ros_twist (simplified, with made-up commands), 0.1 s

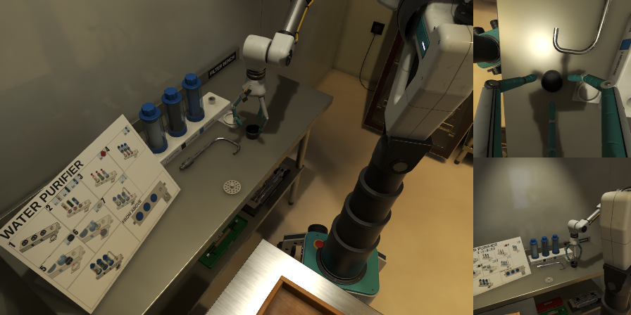R 417 -220 56, 0 0 -100, 70 -72 0, 76, tips 0 -44 200, 39 22 199, -38 22 200. Base. Camera 270 683 884, 15 -65 -74, -97 -23 0

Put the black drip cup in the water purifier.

twist: {linear: {x: 0.005, y: 0.000, z: -0.085}, angular: {x: 0.00, y: 0.00, z: 0.00}}
gripper: {position: 0.076}
thumb: {thumb_x: 0.000, thumb_y: 0.000, thumb_z: 0.000}
index: {index_x: 0.000, index_y: 0.000, index_z: 0.000}
middle: {middle_x: 0.000, middle_y: 0.000, middle_z: 0.000}
cmd_vel: {linear: {x: 0.000, y: 0.000}, angular: {z: 0.00}}
